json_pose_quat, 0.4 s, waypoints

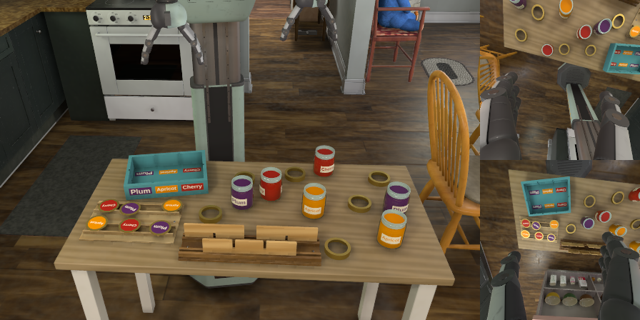R 543 -142 1283, 0 0 -100, 0 100 0, 126, tips 0 -75 145, 23 74 147, 0 74 147, -23 74 147. L 414 258 1285, 0 0 -100, 0 -100 0, 126, tips 0 76 145, 23 -74 147, 0 -74 147, -23 -74 147. Base. Camera 1698 -75 1703, -83 8 -55, 10 99 -2
{"right": {"position": [0.543, -0.142, 1.283], "rotation": [0.001, 0.000, -1.000, 0.001], "gripper": 0.126, "thumb": [0.000, -0.075, 0.145], "index": [0.023, 0.074, 0.147], "middle": [0.000, 0.074, 0.147], "ring": [-0.023, 0.074, 0.147]}, "left": {"position": [0.414, 0.258, 1.285], "rotation": [0.000, 1.000, 0.000, -0.001], "gripper": 0.126, "thumb": [0.000, 0.076, 0.145], "index": [0.023, -0.074, 0.147], "middle": [0.000, -0.074, 0.147], "ring": [-0.023, -0.074, 0.147]}, "base": [0.000, 0.000, 0.000]}

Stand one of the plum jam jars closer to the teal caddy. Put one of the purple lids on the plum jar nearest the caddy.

{"right": {"position": [0.541, -0.142, 1.284]}, "left": {"position": [0.412, 0.258, 1.285]}, "base": [0.089, 0.072, -0.098]}
